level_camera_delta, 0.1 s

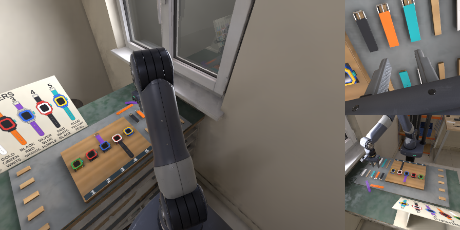R -150 579 613, -1 100 -1, 70 1 72, 41. Base. Head -43 46. Camera 1530, 0 72 69, 100 0 0

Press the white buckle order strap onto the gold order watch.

R500500500 B499450503
